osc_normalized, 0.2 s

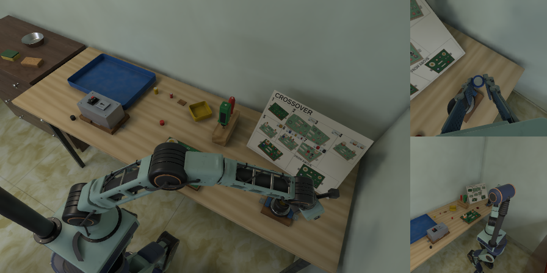R 403 -650 140, 34 -33 -88, -67 -75 2, 28. Base. Camera -67 -461 1010, 54 27 -80, 46 -89 1

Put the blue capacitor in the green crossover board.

[-0.024, 0.064, 0.068, 0.002, -0.018, 0.064, 1.00, 0.000, 0.000, 0.000]
